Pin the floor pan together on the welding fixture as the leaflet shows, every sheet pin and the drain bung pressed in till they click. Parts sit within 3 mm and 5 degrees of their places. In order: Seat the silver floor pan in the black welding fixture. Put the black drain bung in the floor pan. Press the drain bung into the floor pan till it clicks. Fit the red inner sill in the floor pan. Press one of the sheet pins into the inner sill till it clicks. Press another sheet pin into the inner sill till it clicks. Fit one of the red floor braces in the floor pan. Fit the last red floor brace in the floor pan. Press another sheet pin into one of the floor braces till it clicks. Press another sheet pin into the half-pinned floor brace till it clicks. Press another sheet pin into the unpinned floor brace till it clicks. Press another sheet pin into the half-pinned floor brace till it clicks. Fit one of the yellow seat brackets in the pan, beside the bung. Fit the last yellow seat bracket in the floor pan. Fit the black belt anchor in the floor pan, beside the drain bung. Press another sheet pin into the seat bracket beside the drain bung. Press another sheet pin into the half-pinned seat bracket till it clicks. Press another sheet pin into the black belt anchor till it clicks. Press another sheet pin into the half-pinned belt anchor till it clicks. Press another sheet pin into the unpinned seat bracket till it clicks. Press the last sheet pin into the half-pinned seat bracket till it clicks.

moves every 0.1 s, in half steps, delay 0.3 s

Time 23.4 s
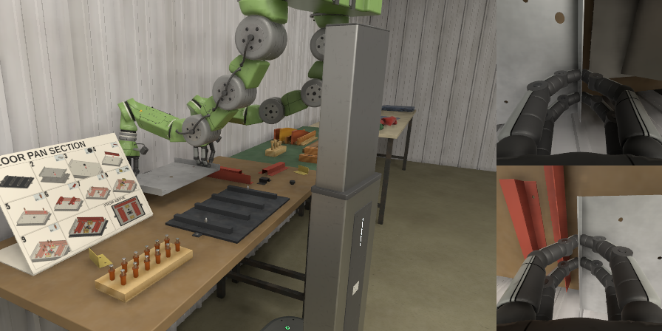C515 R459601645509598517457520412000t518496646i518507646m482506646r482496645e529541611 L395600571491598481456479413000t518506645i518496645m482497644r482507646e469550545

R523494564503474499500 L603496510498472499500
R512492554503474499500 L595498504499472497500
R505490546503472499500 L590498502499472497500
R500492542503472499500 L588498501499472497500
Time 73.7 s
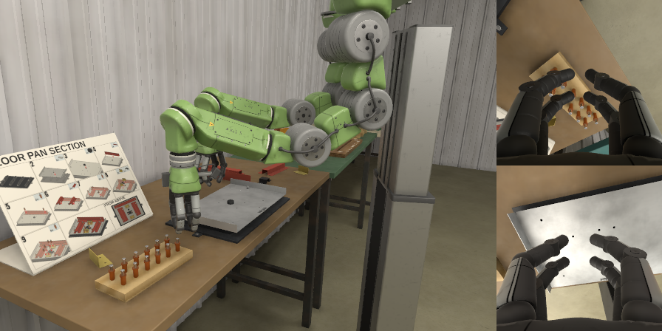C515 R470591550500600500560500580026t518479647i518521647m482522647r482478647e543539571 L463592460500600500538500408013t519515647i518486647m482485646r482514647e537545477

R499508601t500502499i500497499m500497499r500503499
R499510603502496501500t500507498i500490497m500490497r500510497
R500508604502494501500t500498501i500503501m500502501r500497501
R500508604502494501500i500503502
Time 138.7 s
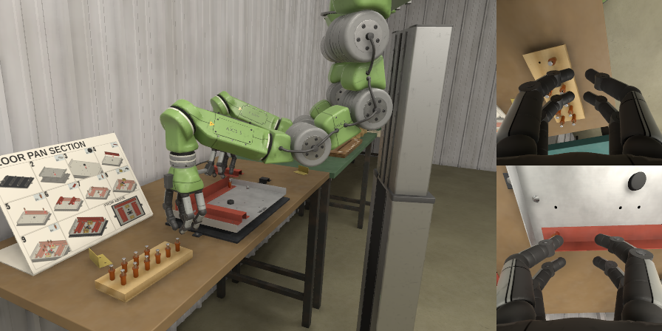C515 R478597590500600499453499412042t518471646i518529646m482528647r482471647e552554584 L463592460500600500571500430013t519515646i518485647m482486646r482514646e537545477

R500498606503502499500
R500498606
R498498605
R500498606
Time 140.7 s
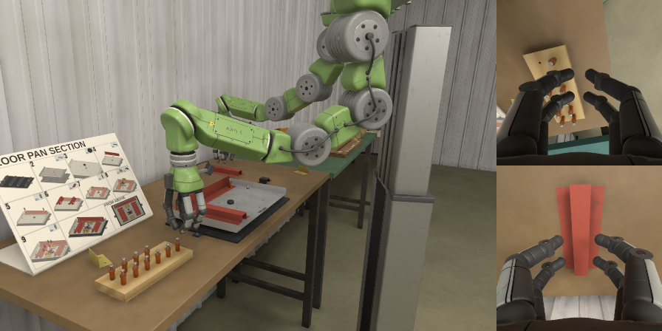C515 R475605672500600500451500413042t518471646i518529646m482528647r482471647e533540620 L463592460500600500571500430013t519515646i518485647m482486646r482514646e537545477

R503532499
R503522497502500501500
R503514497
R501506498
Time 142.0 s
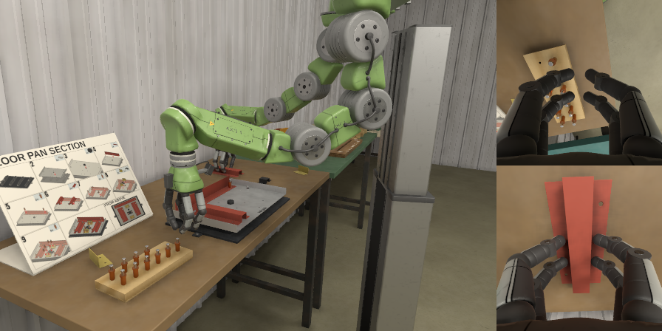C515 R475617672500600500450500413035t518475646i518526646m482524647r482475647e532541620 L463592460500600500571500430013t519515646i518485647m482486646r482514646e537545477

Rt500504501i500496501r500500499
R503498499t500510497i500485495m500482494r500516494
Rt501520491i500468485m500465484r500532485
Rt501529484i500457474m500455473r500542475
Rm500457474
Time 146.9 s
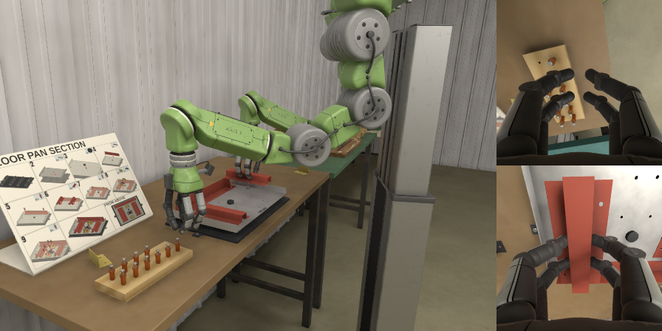C515 R503596579498600501453500412023t519481646i518520646m482520646r482481646e576556581 L463592460500600500571500430013t519515646i518485647m482486646r482514646e537545477

R502532501
R504528500
R504516500i501459475m501458476r501540478
Ri501459475m501458476r501540478
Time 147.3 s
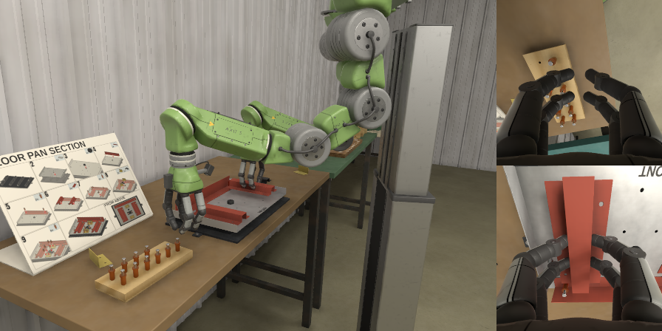C515 R505605577498600500454500411023t518481646i518520646m482520646r482481646e580559582 L463592460500600500571500430013t519515646i518485647m482486646r482514646e536545477

Ri501459475m501458476r501540478
Ri501459475m501458476r501540477
Rt499528485i501459475m501458476r501540477
Ri501459475m501458476r501540478
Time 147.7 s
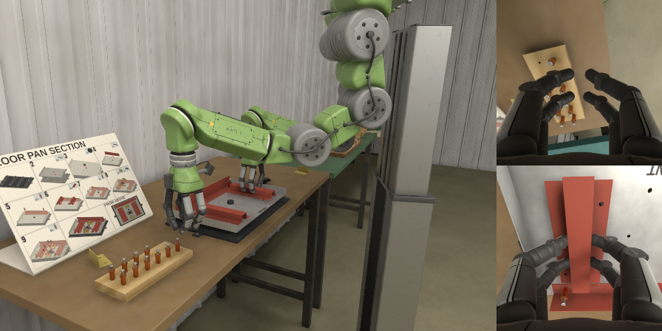C515 R505608577498600500454500411023t518481646i518520646m482520646r482481646e582560582 L463592460500600500571500430013t519515646i518485647m482486646r482514646e537545477

R502500501i501459475m501458476r501540478
Rt500528485i501459475m501458476r501540478
R504500502i501459475m501458476r501540478
Ri501459475m501458476r501540478
R502498501i501459476m501458476r501540478
Ri501459475m501458475r501540477
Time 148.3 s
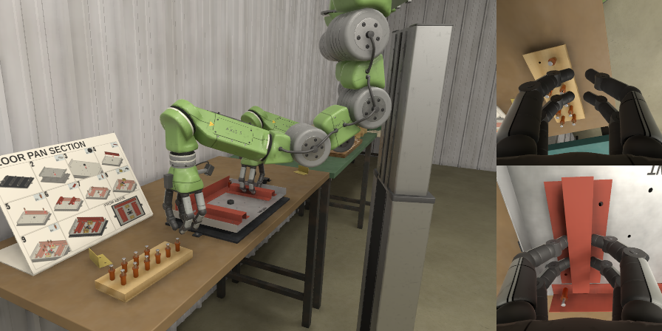C515 R505608577498600500454500411023t518481646i518520646m482520646r482481646e582560582 L463592460500600500571500430013t519515646i518485647m482486646r482514646e536545477

R500500500500502500500i501459475m501458476r501540478
R500502500i501459475m501458476r501540478
R502504501502502501500i501459475m501458476r501540478
R502504501i501459475m501458476r501540478
R502504501i501459475m501458476r501540478
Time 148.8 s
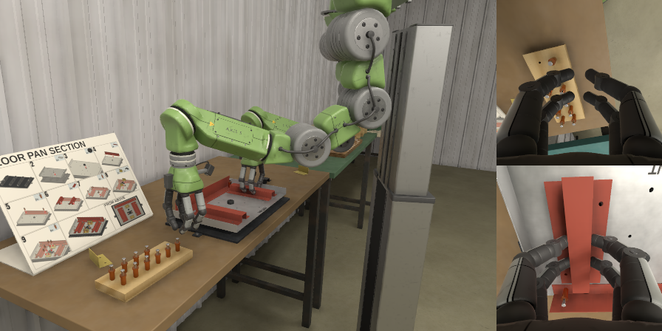C515 R505608577498600500453500411023t518481646i518520646m482520646r482481646e582560582 L463592460500600500571500430013t519515646i518485647m482486646r482514646e536545477

R502504501i501459475m501458476r501540478
R502502501i501459475m501458476r501540478
Ri501459476m501458476r501540478
Ri501459476m501458476r501540478
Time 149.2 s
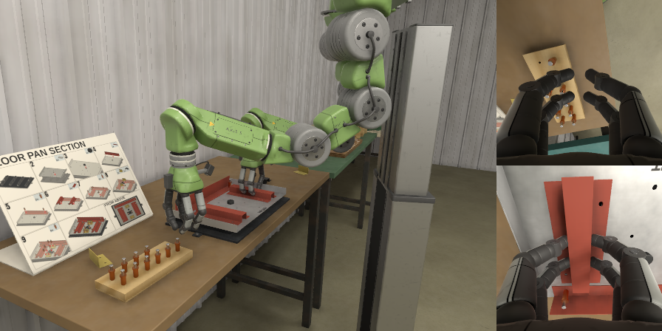C515 R505610577498600501453500412023t518481646i518520646m482520646r482481646e582561582 L463592460500600500571500430013t519515646i518485647m482486646r482514646e536545477

Ri501459476m501458476r501540478
Ri501459476m501458476r501540478
R502502501t500515494i501477491m501477491r501522492
Rt500499500i500499500m500499500r500501500
Ri500501500m500501500r500499500
Rt500499500i500501500m500501500r500499500
Rt500499500i500501500m500501500r500499500
Rt500498500i500502500m500502500r500498500
Rt500493500i500507500m500507500r500492500
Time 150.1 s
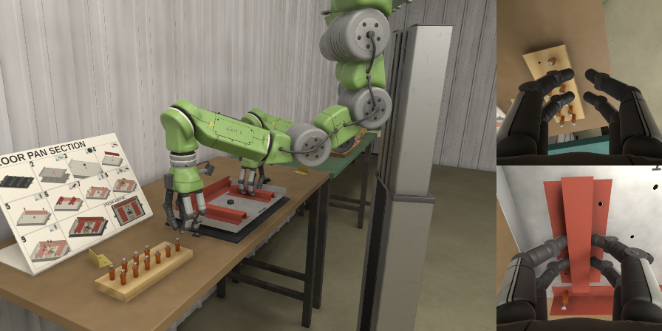C515 R505610577498600501453500412027t518479646i518522646m482522647r482479647e582561582 L463592460500600500571500430013t519515646i518485647m482486646r482514646e536545477

hold
Ri500504500m500504500
Rr500498500
R503492499t501499501
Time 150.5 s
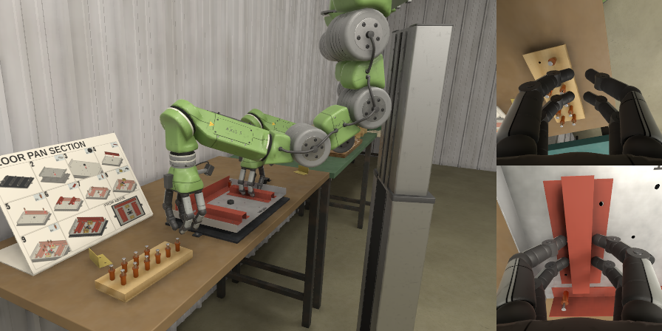C515 R505610577498600501453500412036t518474646i518526646m482527647r482475647e582561582 L463592460500600500571500430013t519515646i518485647m482486646r482514646e536545477

R503478499
R502468501
R502464501
R502472501
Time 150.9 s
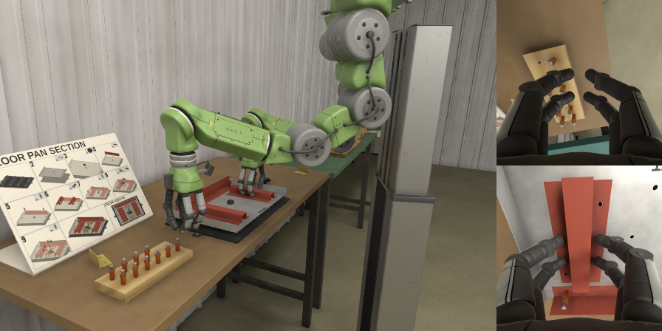C515 R505609577498600501453500412042t518471646i518529646m482529647r482471647e582561582 L463592460500600500571500430013t519515646i518485647m482486646r482514646e536545477

hold
hold
hold
L500482504497498503500
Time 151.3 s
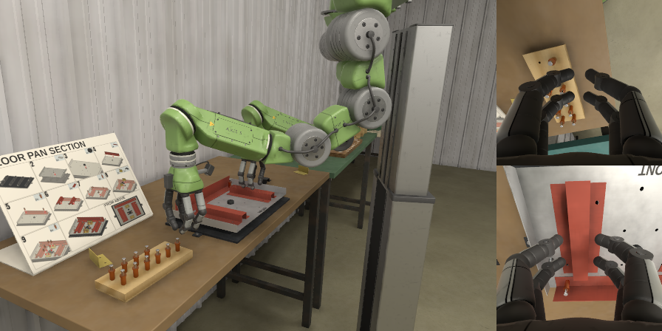C515 R505603577498600501453500412042t519471647i518529646m482529647r482471647e581559582 L463592460500600500571500430013t519515646i518485647m482486646r482514646e536545477

L496470509492494507500i500499499m500499500r500501500
L483490523480486515500
L475520535469478523500i500499500
L470536541465476528500
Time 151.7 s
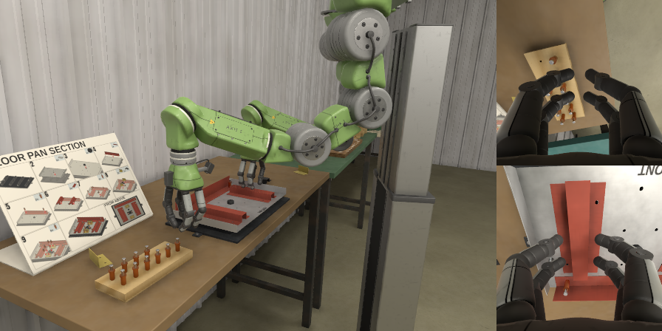C515 R505603577498600501453500412042t519471647i518529646m482529647r482471647e581559582 L463590461499600498572500431013t519515646i518485647m482486646r482514646e537545478

L469540539464476530500
L478540529474484523500
R503498499 L487538518484490515500
L495524506492496507500
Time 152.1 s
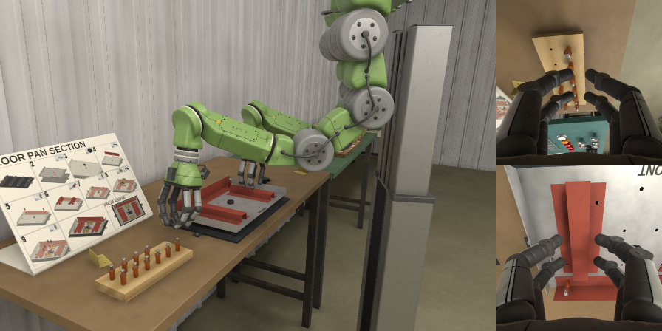C515 R505603577498600501453500412042t519471647i518529646m482529647r482471647e580559582 L456594467485596475582498443014t519515646i518484647m482485646r482515646e541550483

hold
L502500501499500502500
L504498502
hold
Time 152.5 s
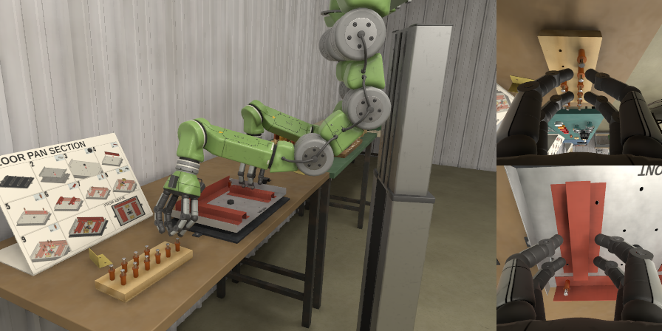C515 R505603577498600501453500412042t519471647i518529646m482529647r482471647e581559582 L453601470479591464586500449014t519515646i518484647m482485646r482515646e543553485

L502500501
L503510499
L505520498
L505522498
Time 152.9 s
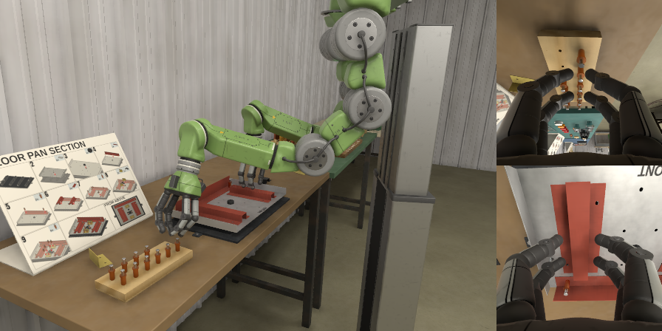C515 R505603577498600501453500412042t519471647i518529646m482529647r482471647e581559582 L453601470478591464586500449014t519515646i518484647m482485646r482515646e543553485

L504518500502500501500t500499500i500502500m500501500r500499500
L503512499t500497499i500505498m500504499r500495499
L502508501t500499500i500501500m500501500r500499500
L502502501t500498499i500504499m500503499r500497499
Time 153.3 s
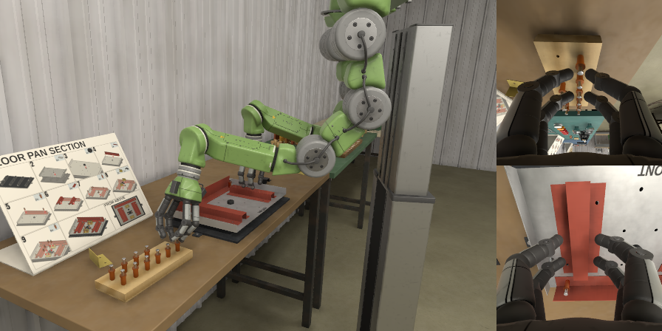C515 R505603577498600501453500412042t519471647i518529646m482529647r482471647e581559582 L454605470478591464586500449014t519515646i518484647m482485646r482515646e544554485

Lt500501501i500499501m500499501r500501501
Lt500499501i500501501m500501501r500499501
Lt500497501i500503501m500503501r500497501
Lt500495500i500505500m500504500r500495500
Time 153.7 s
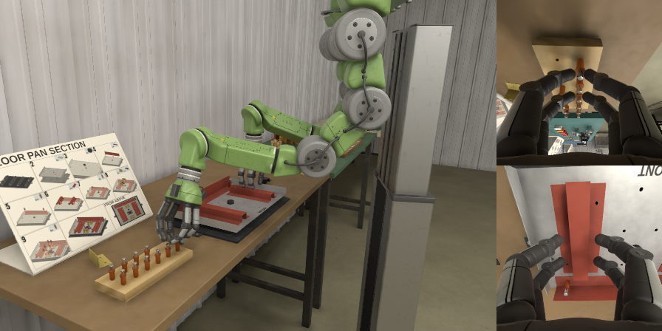C515 R505603577498600501453500412042t519471647i518529646m482529647r482471647e581559582 L454606470478591464586500449009t519513646i518488646m482487646r482512646e544554485

Lt499500500i500506500m500505500r500494500
Li500501500m500505500r500494500
Li500500499m500505500
Lt500496499i500505498m500502499r500497499
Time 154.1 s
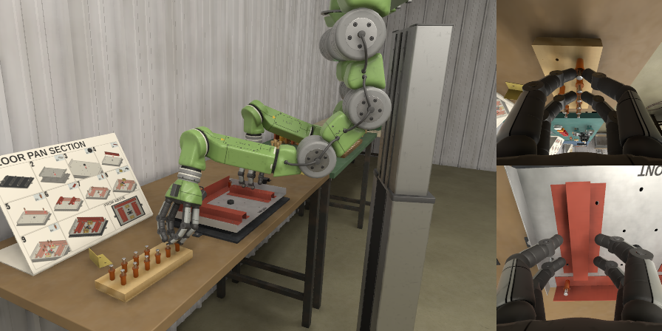C515 R505603577498600501453500412042t519471647i518529646m482529647r482471647e581559582 L454606470478591464586501449006t519511647i518489647m482490647r482510647e544554485

Lt500493497i500510496m500506496r500494496
hold
Lm500506497
Lt500496499i500506498m500503499r500496499
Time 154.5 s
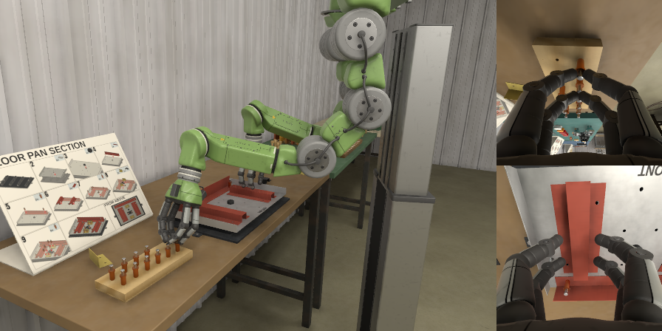C515 R505603577498600501453500412042t519471647i518529646m482529647r482471647e581559582 L454606470478591464586500449006t518512647i518490647m482493647r482506647e544554485

L503500499
hold
Lr500496498
L503490499
L501480498
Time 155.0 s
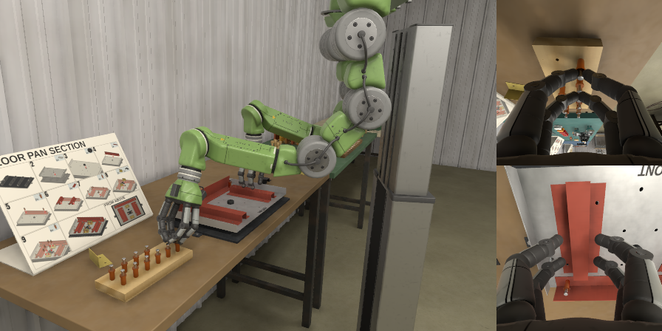C515 R505603577498600501453500412042t519471647i518529646m482529647r482471647e581559582 L454606470478591464586501449004t518511647i518491647m482493646r482506646e544554485

L500474500
L502472501
L502460501
L506450505
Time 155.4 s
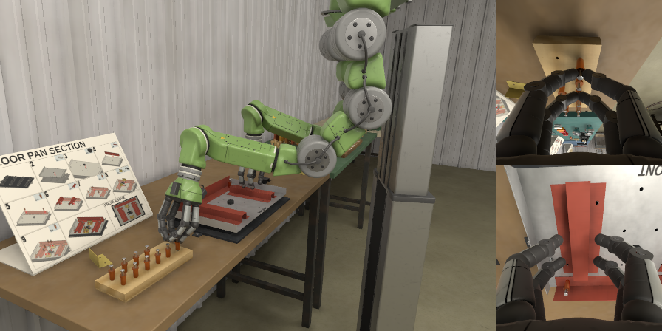C515 R505603577498600501453500412042t519471647i518529646m482529647r482471647e581559582 L454604470478591464586501449004t518511647i518491647m482493646r482506646e544554485

L526454530498498499500
L546466557
L560482574500496500500
L568494582
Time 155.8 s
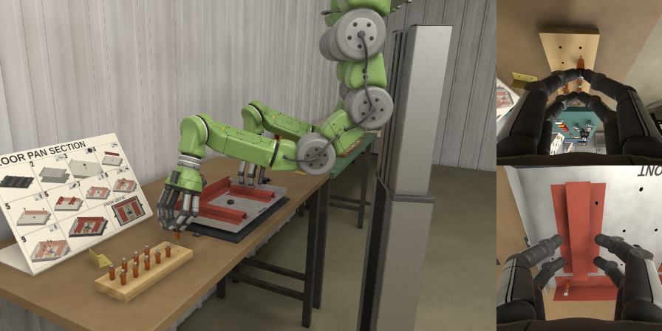C515 R505603577498600501453500412042t519471647i518529646m482529647r482471647e581559582 L454596470478591464586501449004t518511647i518491647m482493646r482506646e544552485

L568500582501496498500
L568502582t501494498i499507498m500505498r500495498
L568500582501496498500i499508498m500506498
L568502582i499508497
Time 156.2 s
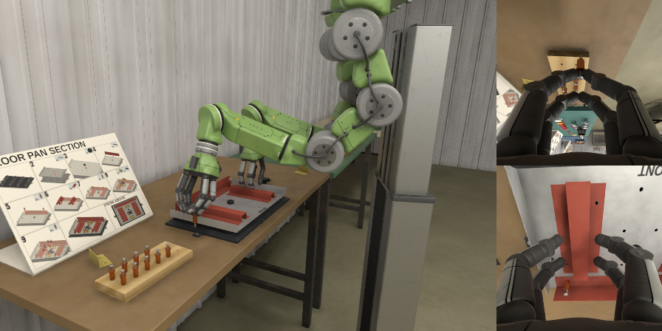C515 R505603577498600501453500412042t519471647i518529646m482529647r482471647e581559582 L468591487478590463587501451004t518511647i518491647m482493646r482506646e553551487

L563510578i499508497
L556518570500498500500i499508497e505502504
L536534545
L518544519501498498500
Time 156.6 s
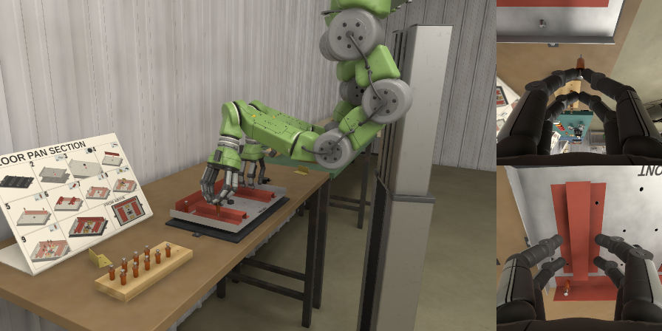C515 R505603577498600501453500412042t519471647i518529646m482529647r482471647e580559582 L480591503479591463588501452003t519511647i518491648m482493646r482506646e557549487

L507530503t499495498i499507497m500504498
Li499508497m500505498
Lt500496498i499507497m500503498r500496498
L503500499i499506497
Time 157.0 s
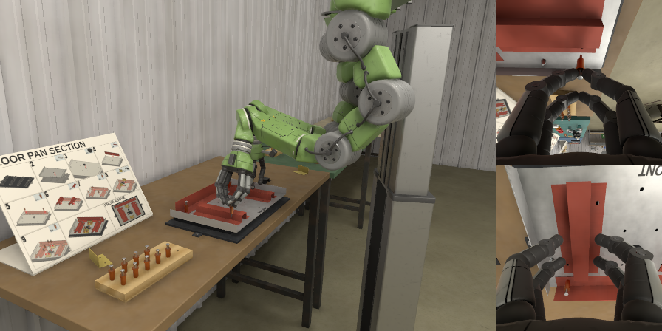C515 R505603577498600501453500412042t519471647i518529646m482529647r482471647e580560582 L488598513480590462588500453003t519511647i518491648m482493646r482506646e559550487

Li499506497
Li499506497
hold
hold
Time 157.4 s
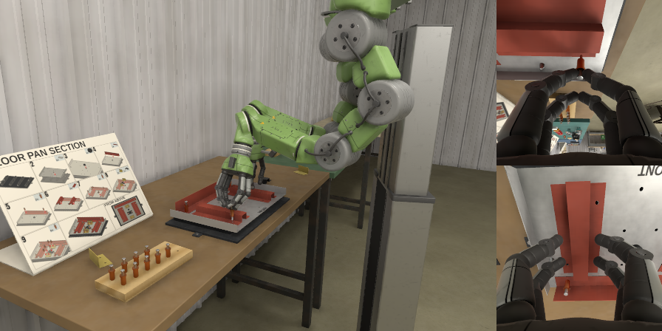C515 R505603577498600501453500412042t519471647i518529646m482529647r482471647e580560582 L488599513480591463588500453004t519511647i518491647m482493646r482505646e559551487

hold
L504502502502500501500
L505506504
L505506503501500503500
L503504499
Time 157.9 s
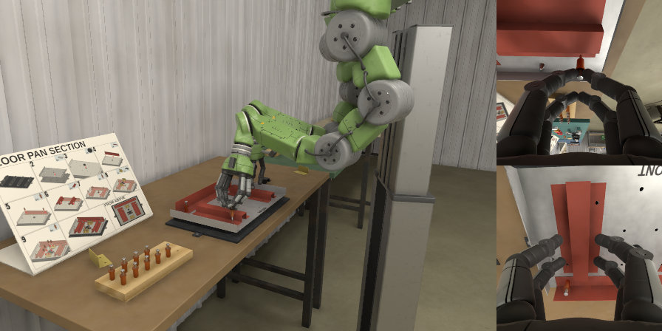C515 R505603577498600501453500412042t519471647i518529646m482529647r482471647e580560582 L488599513480591463588500453004t519511647i518491647m482493646r482505646e559551487

L502504496
L502504496
L501508498
L502508501
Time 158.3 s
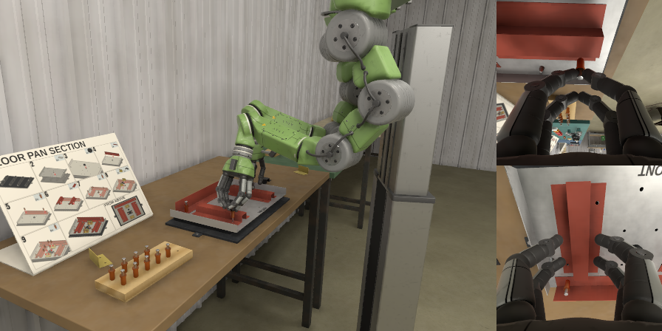C515 R505603577498600501453500412042t519471647i518529646m482529647r482471647e580560582 L488601513479591463588502453004t519511647i518491647m482493646r482505646e559551487

L502504501
hold
hold
hold
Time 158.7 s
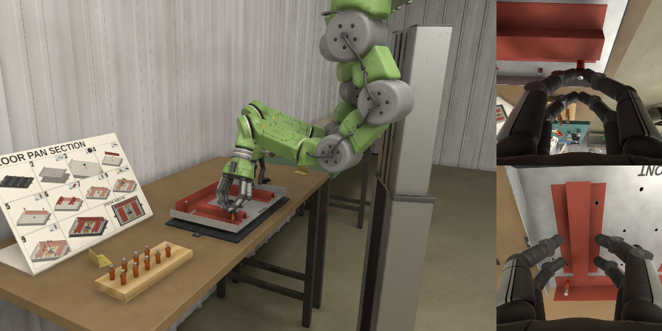C515 R505603577498600501453500412042t519471647i518529646m482529647r482471647e580560582 L488603513479591463588501453004t519511647i518491647m482493646r482505646e560552486

hold
hold
L503498499
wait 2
L502504501t500494498i500508497m500506498r500495498
L502508501t500492497i500511496m500509497r500492497
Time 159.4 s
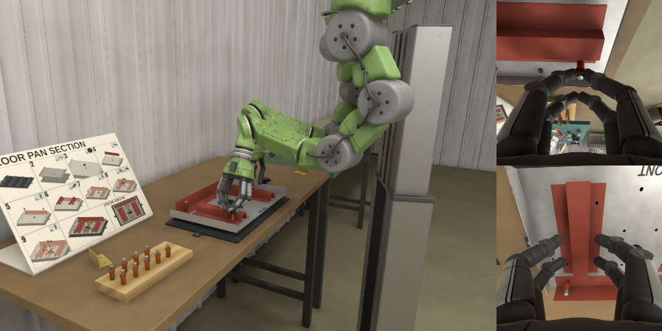C515 R505603577498600501453500412042t519471647i518529646m482529647r482471647e580560582 L488602513479591463588501453004t519511647i518491647m482493646r482505646e560552486

L503512499i500512495m500509496r500491496
L503514497m500509496
L505516498t500491496i500513494m500510495r500490495
L506518496t500489496i500515494m500512495r500487494
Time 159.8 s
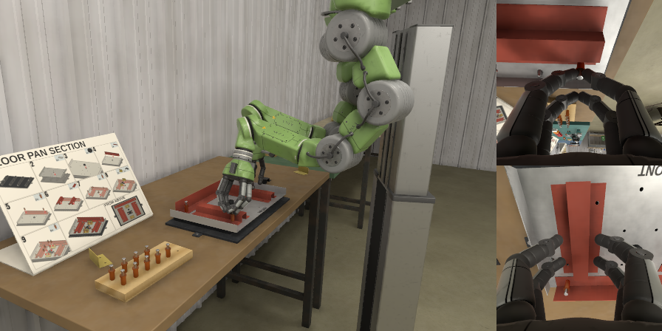C515 R505603577498600501453500412042t519471647i518529646m482529647r482471647e580560582 L488604513479591463588502453003t519510647i518491647m482493646r482505646e560552486

Lt500488494i500517492m500515493r500485492
Lt500487494i500520490m500517492r500483491
L503518497t500486493i500522489m500519490r500481490
Lt500484493i500524488m500520489r500479489
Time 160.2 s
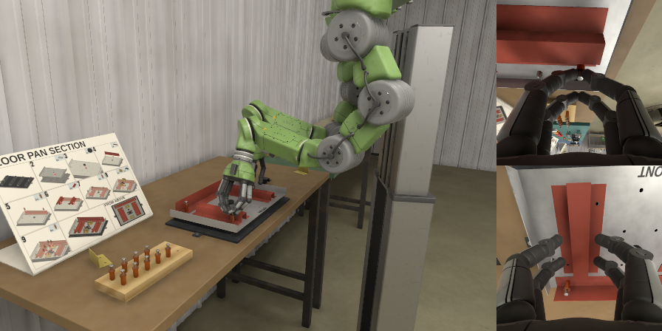C515 R505603577498600501453500412042t519471647i518529646m482529647r482471647e580560582 L488604513478591464588503454002t518510646i518491647m482494646r482505646e560552486

L505516498
L503508497
L503500499
L502496501
L502492501
Lt500489495i500517492m500514493r500486493
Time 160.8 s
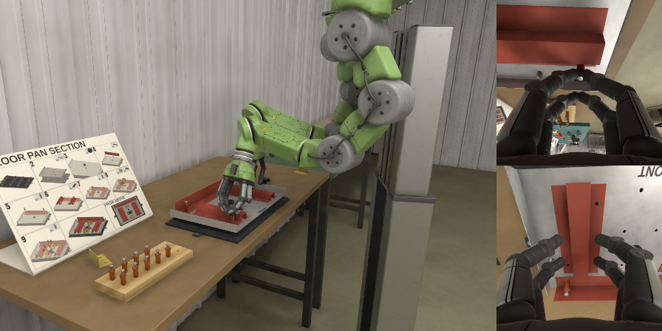C515 R505603577498600501453500412042t519471647i518529646m482529647r482471647e580560582 L488604513479591464589502454001t518509646i518492646m482494645r482504646e560552486

L502492501t500487494i500519491m500516492r500484492
Lt500485492i500521489m500518490r500482490
Lt500483491i500524487m500520489r500479488
L502494501t500487494i500518491m500516492r500484492
L502496501t500496499i500506498m500505498r500495498
